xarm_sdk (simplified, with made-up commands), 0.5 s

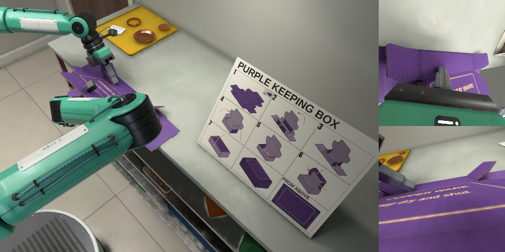R 599 31 17, 88 0 -48, 0 -100 0, 42. L 636 108 44, 3 -52 -85, 0 -85 52, 0. Base. Camera 267 -668 802, 43 45 -78, 72 -69 0
right.set_servo_cartesian([598.8, 30.5, 17.1, -180.0, -61.6, -0.1])
right.set_gripper_position(323)
left.set_servo_cartesian([636.3, 108.2, 44.3, 148.7, -1.5, 1.0])
left.set_gripper_position(0)
base.move(0.0, 0.0, 0.0)

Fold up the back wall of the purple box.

right.set_servo_cartesian([599.0, 29.6, 8.6, -180.4, -59.9, 0.3])
left.set_servo_cartesian([627.8, 106.1, 20.9, 150.0, 0.4, 0.4])
base.move(-0.2, 0.0, 0.0)
